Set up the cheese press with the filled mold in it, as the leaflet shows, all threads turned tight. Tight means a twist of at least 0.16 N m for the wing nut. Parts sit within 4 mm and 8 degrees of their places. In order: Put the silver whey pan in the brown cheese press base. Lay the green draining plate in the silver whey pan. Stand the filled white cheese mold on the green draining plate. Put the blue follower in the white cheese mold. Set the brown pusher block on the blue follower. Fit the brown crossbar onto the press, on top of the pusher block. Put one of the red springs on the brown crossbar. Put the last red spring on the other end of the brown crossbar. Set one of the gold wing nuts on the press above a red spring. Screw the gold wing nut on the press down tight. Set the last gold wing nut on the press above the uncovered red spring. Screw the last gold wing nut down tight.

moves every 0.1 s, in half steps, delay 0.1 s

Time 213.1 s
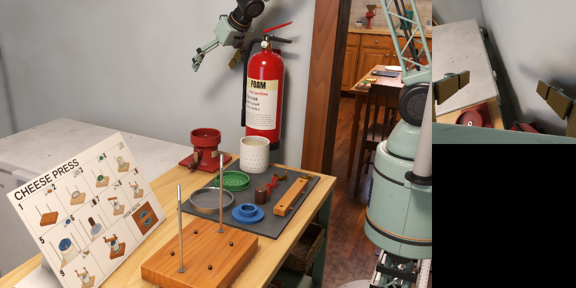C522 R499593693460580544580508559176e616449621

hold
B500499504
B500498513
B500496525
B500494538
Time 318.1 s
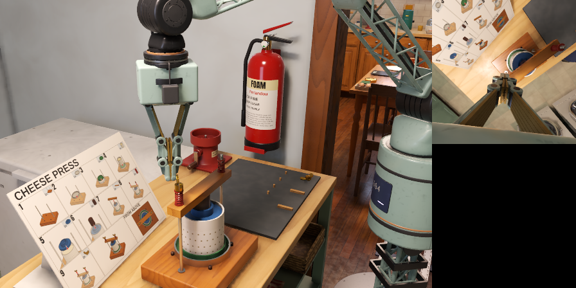C522 R478603468499600499597501524000e575497534

R502476494502500498510
R513474485500500500509
R521482473500500500512
R525488471
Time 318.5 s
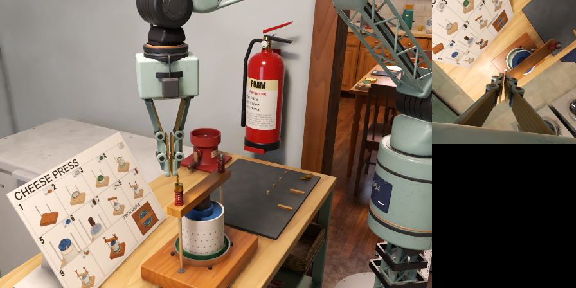C522 R479599466500600499597500524009e576497533

R519494475
R513500485
hold
hold
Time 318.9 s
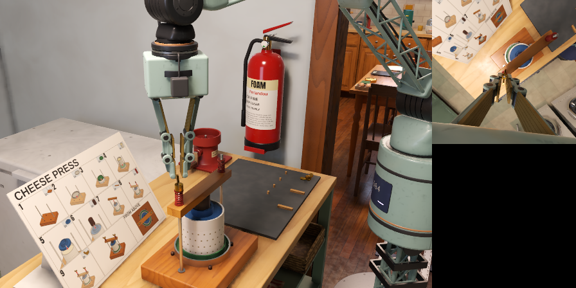C522 R484597461499600500597501524012e579497530

hold
hold
hold
R500508500500502500500
R500516500
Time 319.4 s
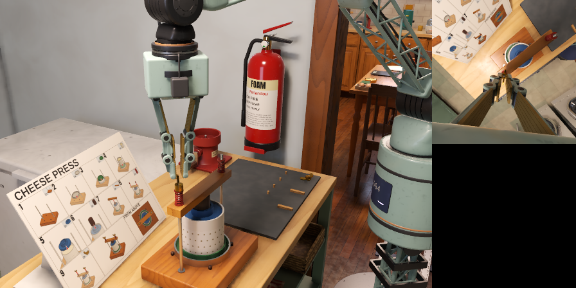C522 R484597461500600500597500524012e578497530

R500520500500502500500
R500516500500506500500
R500510500500534500500
R500504500500564500500
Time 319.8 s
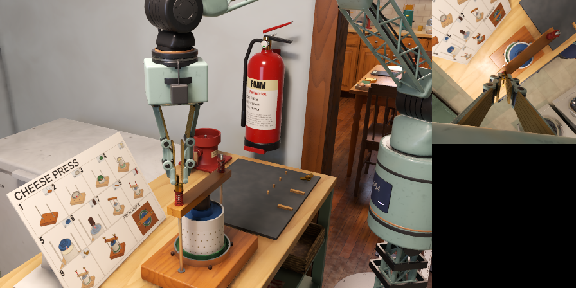C522 R484601461500600500598500521012e578497530

R500500502500576500500
R500500500500578500500
R500500500500578500500
R500500500500578500500
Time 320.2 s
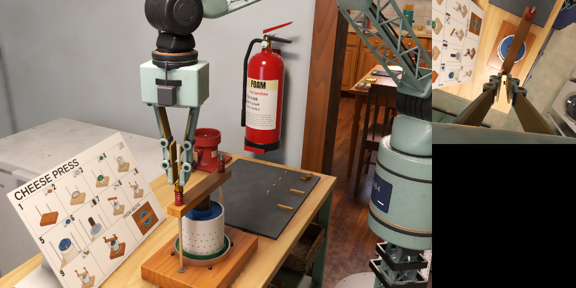C522 R484601461500600500595500468013e578497530

R500500500500578500500
R500500500500556500500
R500500500500522500500
hold
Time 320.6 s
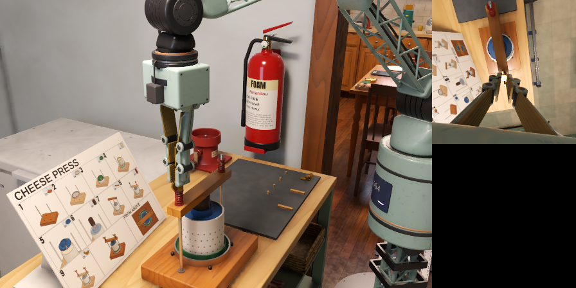C522 R484601461500600500566500425016e578497530

hold
R500500500500500500500
R500500500500494500510
R500498500500486500500
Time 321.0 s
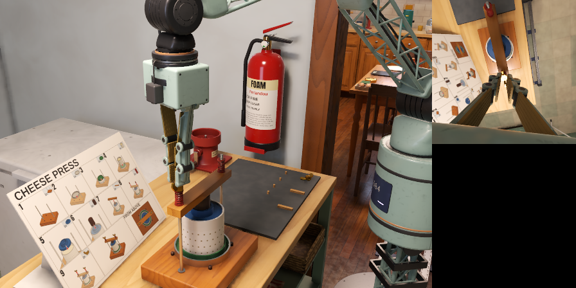C522 R484601461500600500566500424016e578497530

R500496500500482500505
R500484500500482500500
R500474500500484500500
R500460500500490500500
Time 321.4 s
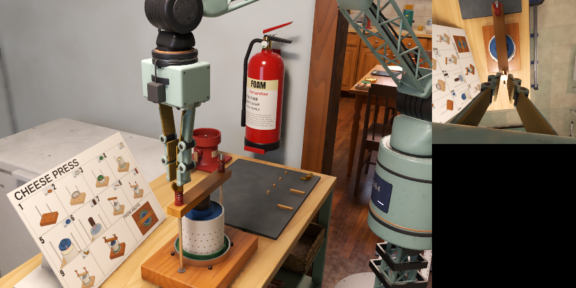C522 R484600461500600500575500434020e578497530

R500456500500494500500
R502462500
R500476500
R500488500
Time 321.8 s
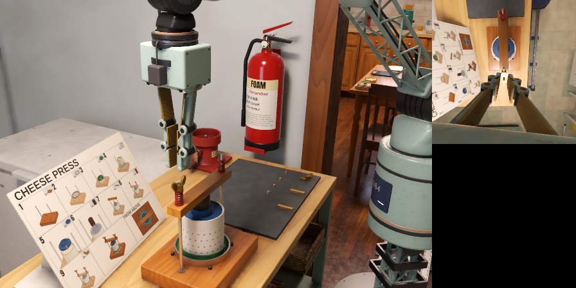C522 R484591461499600500579500438020e579496531

R500494500
hold
hold
R498500500
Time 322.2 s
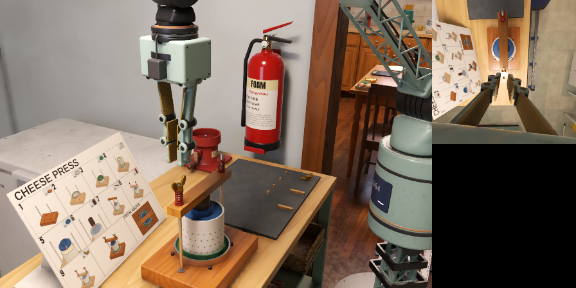C522 R484589461500600500579500438020e579496531

hold
B499500500
B495494500
B488483500
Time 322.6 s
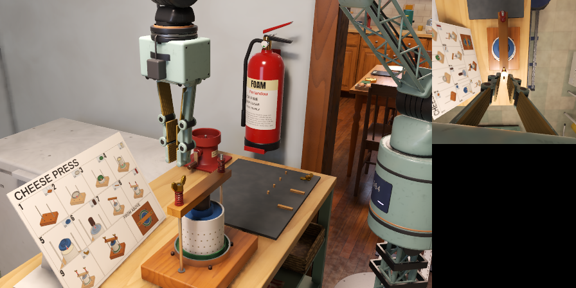C522 R484589461500600500579500438020e579496531

B478472500
B471463500
B467457500
B464454500
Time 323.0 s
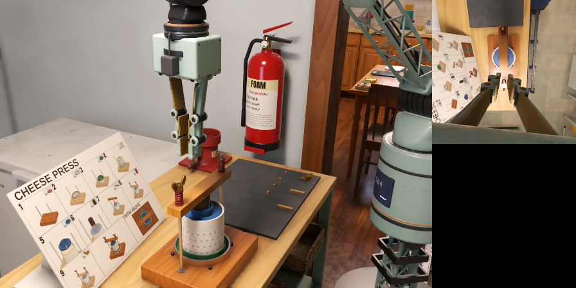C522 R491589473500600501579500438020e585496542

B464454500
B466458500
B472464500
B480473501
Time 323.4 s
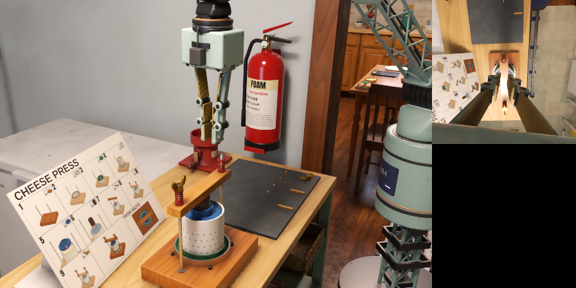C522 R503589496500600500579500438020e598496565

B487484500
hold
hold
hold
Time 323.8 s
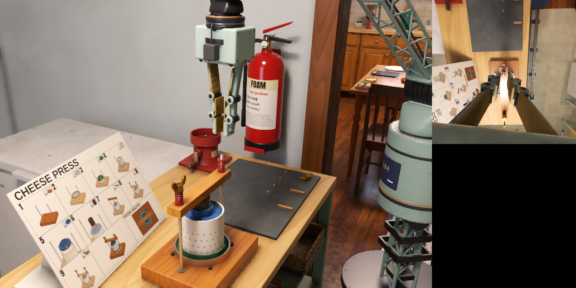C522 R508589505499600499579500438020e604495574

hold
hold
hold
R510508510500498500500
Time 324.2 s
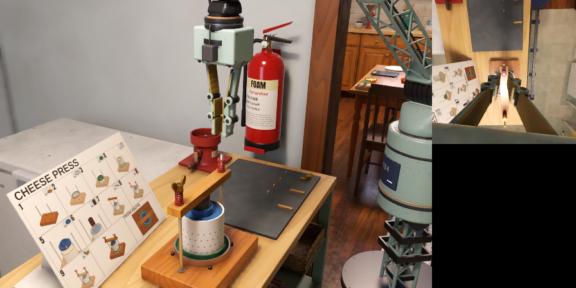C522 R508589504500600500579500438020e603496573

R521516525498496498500
R536528546498494496500
R545540560498492496500
R555546569496492496500
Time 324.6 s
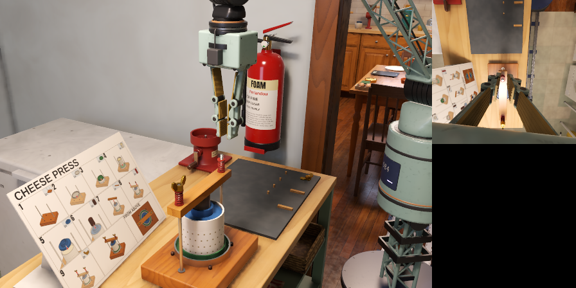C522 R512593509501600499580499440020e606490578

R559546573498492494500
R559548575498492494500
R559548573498492494500
R559548573500492494500
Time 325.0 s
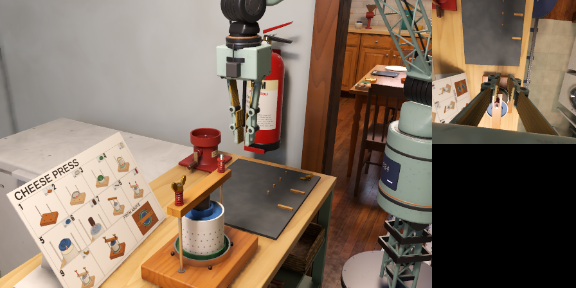C522 R524604525504600497584495446020e614478588

R559550573500492494500
R559550573500492494500
R559548575500494494500
R557548573500494494500
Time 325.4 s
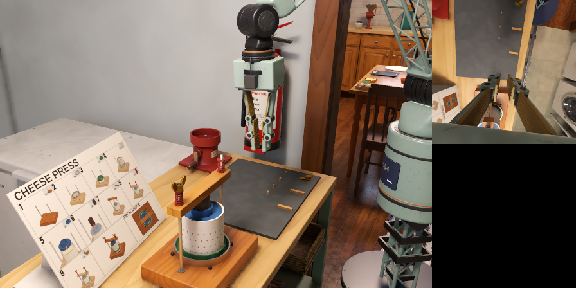C522 R538615541507600495587492451020e619470597

R559550573500494494500
R559548573502494494500
R559548573502492494500
R559550573500492494500
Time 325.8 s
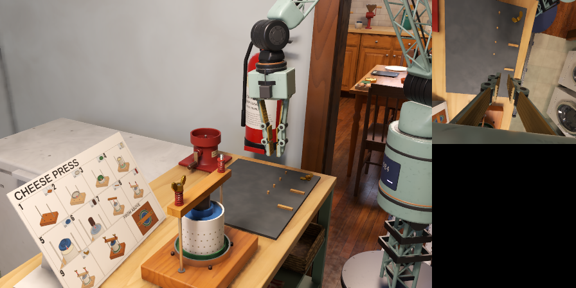C522 R550627558510599494589489455020e622466604

R559550575500494494500
R559550573500492494500
R557550571500492494500
R557550575500492494500
